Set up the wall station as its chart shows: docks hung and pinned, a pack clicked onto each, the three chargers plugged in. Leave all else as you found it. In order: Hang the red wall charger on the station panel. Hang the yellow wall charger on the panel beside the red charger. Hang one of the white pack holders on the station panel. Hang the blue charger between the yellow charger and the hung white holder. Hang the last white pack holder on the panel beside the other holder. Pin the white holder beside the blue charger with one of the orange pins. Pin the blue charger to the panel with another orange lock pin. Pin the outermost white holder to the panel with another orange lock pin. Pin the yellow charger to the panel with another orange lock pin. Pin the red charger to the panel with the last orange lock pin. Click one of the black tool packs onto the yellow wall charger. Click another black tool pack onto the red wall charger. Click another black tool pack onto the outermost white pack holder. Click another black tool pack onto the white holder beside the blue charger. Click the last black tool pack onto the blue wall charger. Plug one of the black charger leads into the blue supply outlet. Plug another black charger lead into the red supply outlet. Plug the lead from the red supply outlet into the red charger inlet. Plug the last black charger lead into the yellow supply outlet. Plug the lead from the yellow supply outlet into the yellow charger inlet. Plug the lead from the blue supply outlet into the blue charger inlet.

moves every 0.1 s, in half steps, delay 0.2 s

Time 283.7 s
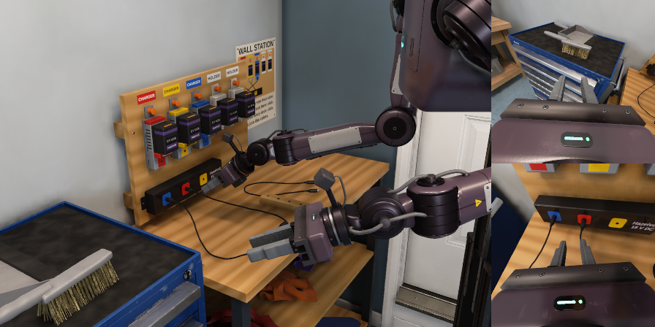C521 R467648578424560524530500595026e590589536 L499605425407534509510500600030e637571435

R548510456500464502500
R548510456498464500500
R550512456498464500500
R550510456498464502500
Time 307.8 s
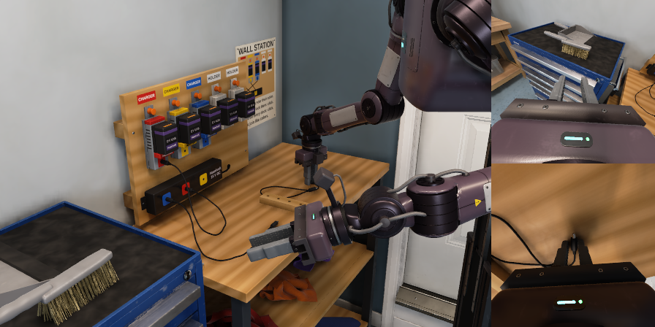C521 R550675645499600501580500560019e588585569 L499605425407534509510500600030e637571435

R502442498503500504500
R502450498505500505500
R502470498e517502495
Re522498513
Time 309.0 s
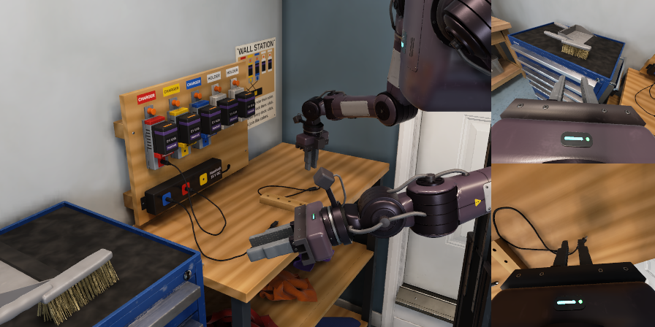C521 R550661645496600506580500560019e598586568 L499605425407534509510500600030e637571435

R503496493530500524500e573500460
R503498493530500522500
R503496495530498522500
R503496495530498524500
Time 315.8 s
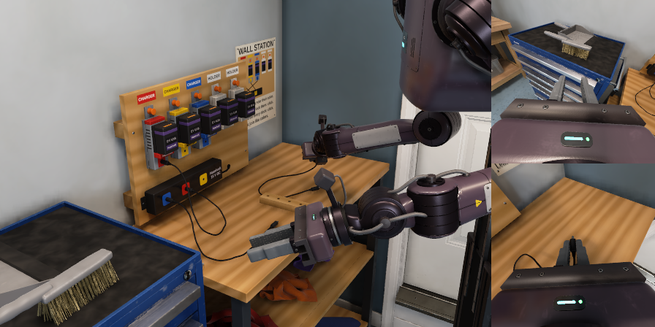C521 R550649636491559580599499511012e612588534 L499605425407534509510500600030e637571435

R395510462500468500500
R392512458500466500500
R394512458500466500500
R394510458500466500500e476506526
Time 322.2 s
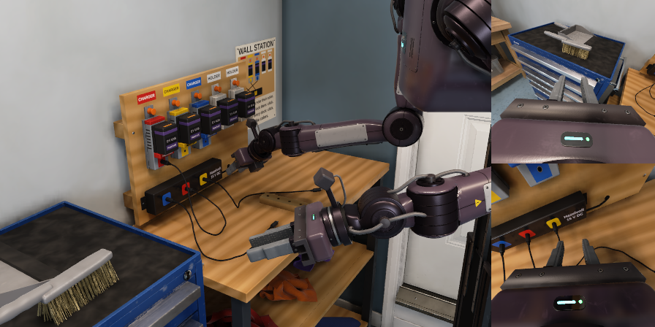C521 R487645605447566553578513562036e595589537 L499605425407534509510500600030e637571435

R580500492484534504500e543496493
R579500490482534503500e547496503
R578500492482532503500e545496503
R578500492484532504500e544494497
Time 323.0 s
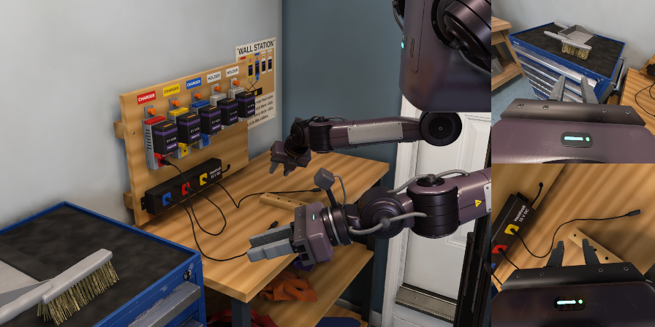C521 R522646601470578555595528512036e615587533 L499605425407534509510500600030e637571435

R563504500484532502500e527492506
R554506506484532504500e514496496
R543508514483532505500
R531510519482530503500e488504500
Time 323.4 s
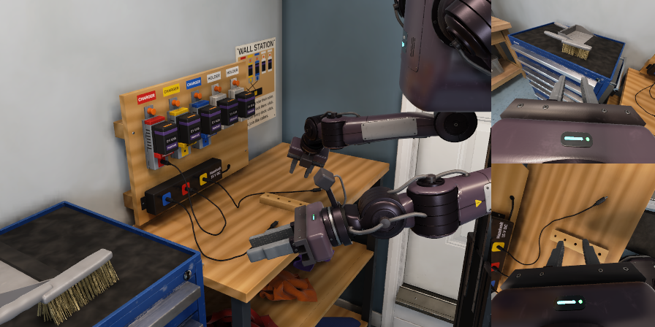C521 R537646599481584550594530485036e622585533 L499605425407534509510500600030e637571435

R522514525484532502500e484508517
R519516529484532502500e474510514
R515514530483532505500
R513514530483532505500
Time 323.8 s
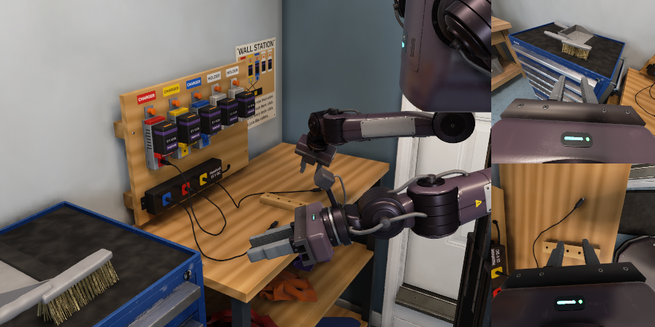C521 R544649603490590543586529458036e621586533 L499605425407534509510500600030e637571435

R512514528484532502500
R513512530484532502500
R513512530483530505500
R515514530483532505500
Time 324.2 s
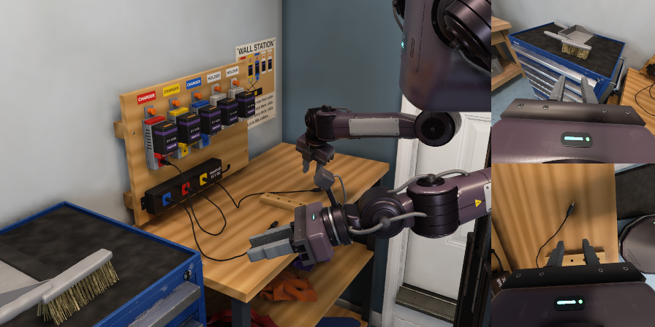C521 R547652610497595532572524435036e611588534 L499605425407534509510500600030e637571435

R515514530484532504500
R513512530484532504500
R513512530484532502500
R511512531484530502500
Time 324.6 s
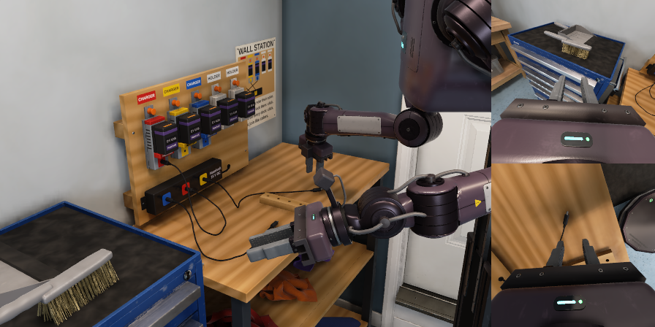C521 R550656617500598520553517417036e600589537 L499605425407534509510500600030e637571435

R510512527484528504500
R509510521486526504500
R509506519490522502500
R508504515492516501500
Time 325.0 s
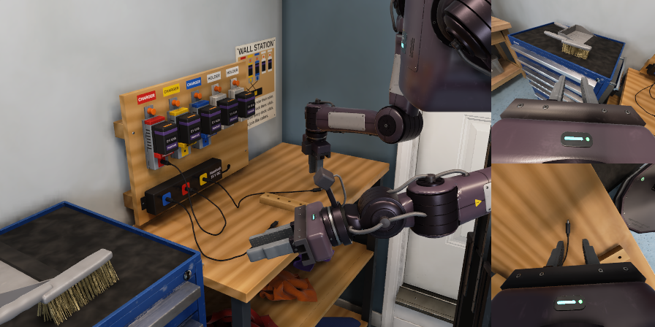C521 R552659623501600507532507405036e591589544 L499605425407534509510500600030e637571435

R505502509494510501500
R503500504496506501500
hold
R502498500
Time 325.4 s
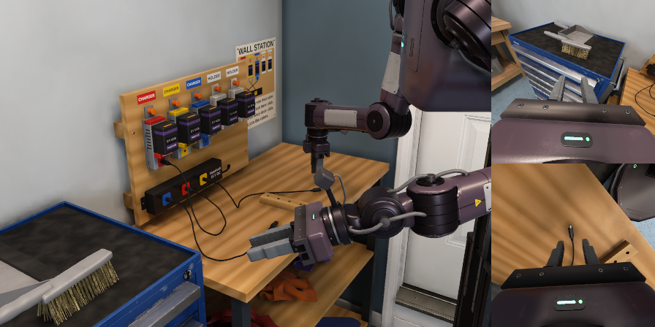C521 R553660627500600500519500402036e587589549 L499605425407534509510500600030e637571435

hold
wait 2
R502508500
R502520500500498502500
R500536500500496502500
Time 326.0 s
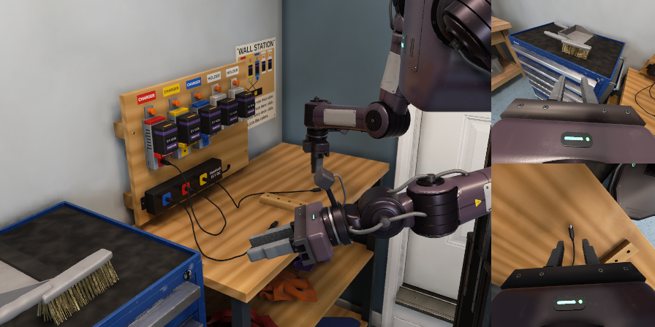C521 R553660627500600500518500402036e586589549 L499605425407534509510500600030e637571435

R498548502502494502500
R500550502502494500500
R502542500500496500500
R502530500
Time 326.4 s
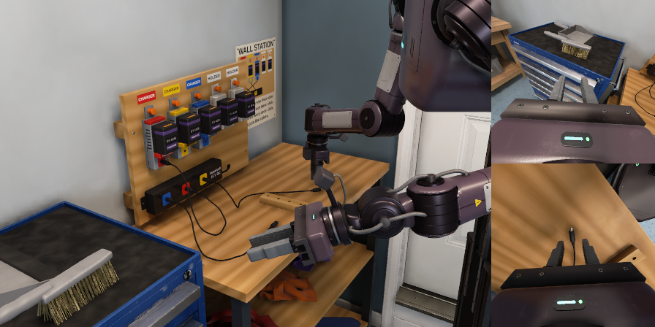C521 R553668628499600500521500402036e582588549 L499605425407534509510500600030e637571435

R500518500
R502508498
R502500498
hold
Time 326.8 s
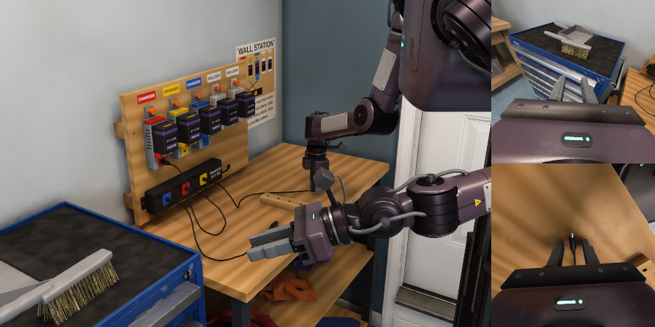C521 R553676628499600500523500403036e579587551 L499605425407534509510500600030e637571435

R502500498500500500465
hold
hold
hold
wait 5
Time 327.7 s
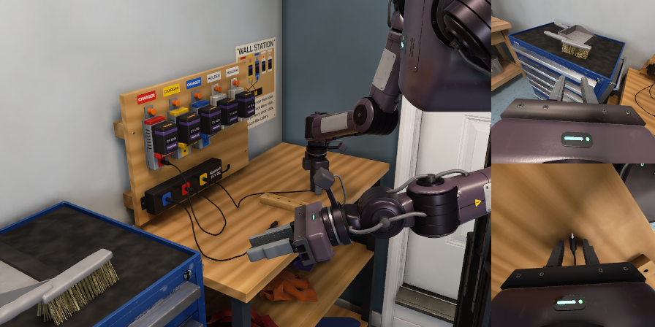C521 R553676628499600500522500403036e579587551 L499605425407534509510500600030e637571435

hold
hold
hold
R500482500
R500464502500498502500
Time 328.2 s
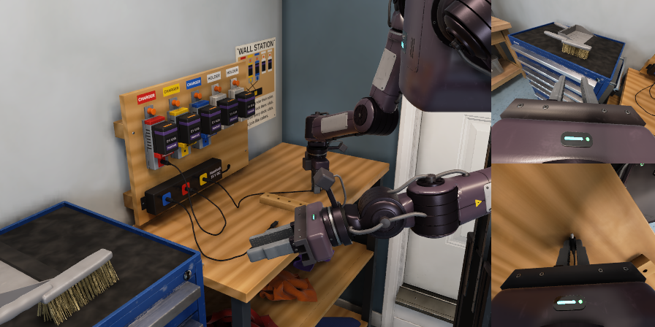C521 R553676628499600500522500403012e579587551 L499605425407534509510500600030e637571435

R499460504500488502500
R495466505500478500500
R491478509500472500500
R490488514500466500500
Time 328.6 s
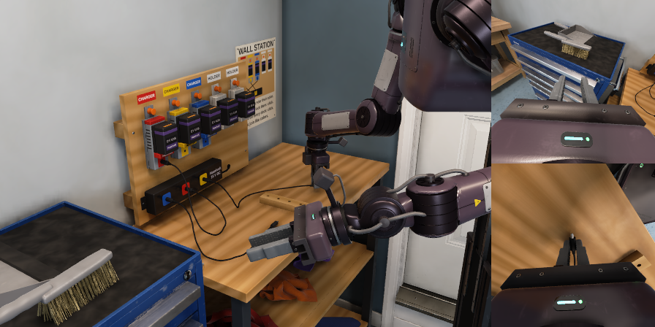C521 R553670628499600500526500404012e581588550 L499605425407534509510500600030e637571435

R488492512500462500500
R488492512502462500500
R488494512502462500500
R489494510500462500500
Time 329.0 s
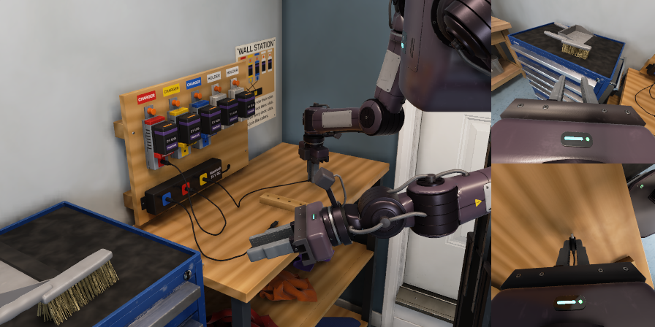C521 R550667631499600500549500413012e584588553 L499605425407534509510500600030e637571435

R490494512500462500500
R488494512500462502500
R488496514500462502500
R490498514500464500500
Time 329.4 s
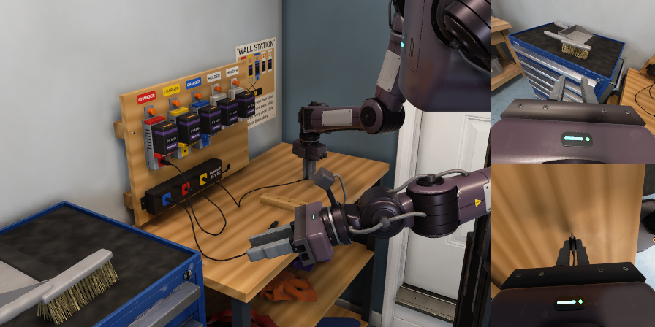C521 R547666634500600500573500431012e585588556 L499605425407534509510500600030e637571435

R490498512500464500500
R488498514502462500500
R488498514502462502500
R488496512500462502500
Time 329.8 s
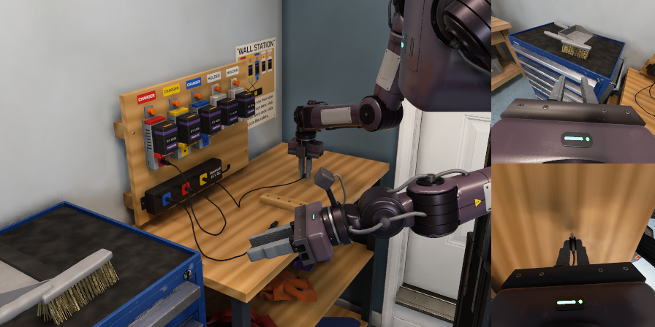C521 R544666637500600500589500455012e585587560 L499605425407534509510500600030e637571435

R488496512500462500500
R488498512500462500500
R490498514500464500500
R490498512500464500500
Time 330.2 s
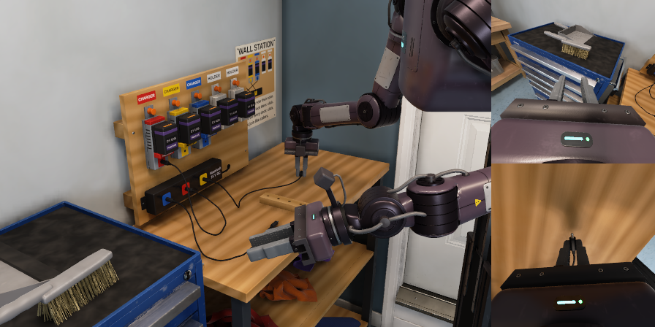C521 R541666640500600500599500483012e584586564 L499605425407534509510500600030e637571435

R491498509500462500500
R495500509502462500500
R499502504502462502500
R502504502500462502500
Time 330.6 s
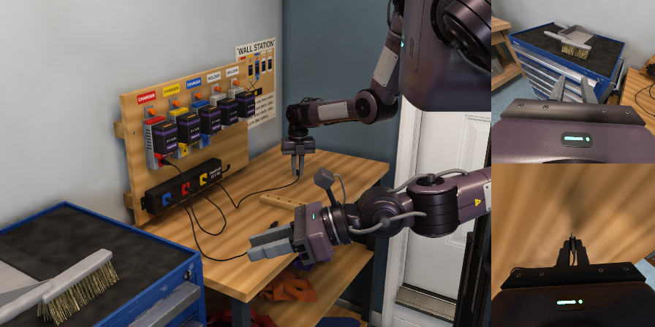C521 R539666643500600500599500512012e584584569 L499605425407534509510500600030e637571435

R504504501500464500500
R506506499500464500500
R506506499500462500500
R506506499500462500500
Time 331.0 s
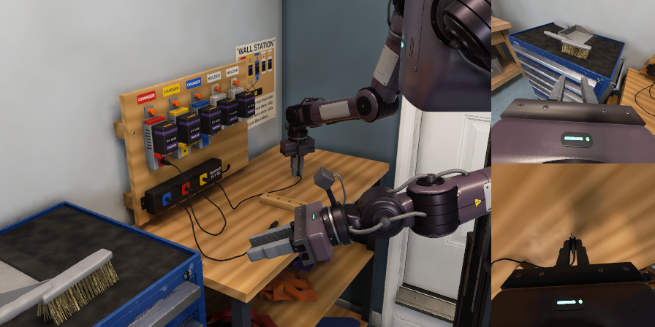C521 R538667644500600501592500540012e585584572 L499605425407534509510500600030e637571435

R508504497500466500500
R508506497500468500500
R506504499500474500500
R504502497500480500500
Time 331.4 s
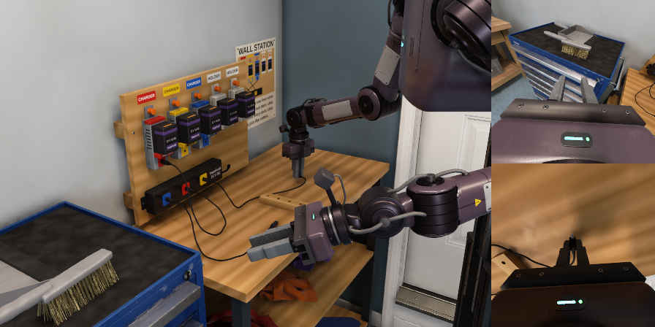C521 R540669644500600500577500564012e587583574 L499605425407534509510500600030e637571435

R504500497500486500500
R502500498500492500500
R502498498
hold
